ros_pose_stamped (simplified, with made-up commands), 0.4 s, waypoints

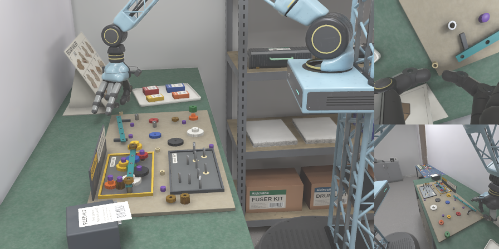R 812 -152 53, 1 4 -100, 34 94 4, 20, tips 0 -23 158, 30 124 157, 0 20 160, -30 124 157. Base. Camera 407 1512 639, 8 -92 -37, -100 -7 -3
pose: {position: {x: 0.8117, y: -0.1521, z: 0.0526}, orientation: {x: 0.173, y: 0.985, z: 0.019, w: 0.003}}
gripper: {position: 0.0201}
thumb: {thumb_x: 0.0000, thumb_y: -0.0233, thumb_z: 0.1575}
index: {index_x: 0.0303, index_y: 0.1243, index_z: 0.1567}
middle: {middle_x: 0.0000, middle_y: 0.0202, middle_z: 0.1598}
ring: {ring_x: -0.0303, ring_y: 0.1243, ring_z: 0.1567}
base: {forward: 0.0000, left: 0.0000, turn_left: 0.000}

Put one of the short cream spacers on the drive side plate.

pose: {position: {x: 0.8112, y: -0.1528, z: 0.0226}, orientation: {x: 0.173, y: 0.985, z: 0.019, w: 0.003}}
gripper: {position: 0.0203}
thumb: {thumb_x: 0.0000, thumb_y: -0.0227, thumb_z: 0.1566}
index: {index_x: 0.0303, index_y: 0.1243, index_z: 0.1566}
middle: {middle_x: 0.0000, middle_y: 0.0205, middle_z: 0.1600}
ring: {ring_x: -0.0303, ring_y: 0.1243, ring_z: 0.1566}
base: {forward: 0.0001, left: 0.0000, turn_left: 0.000}
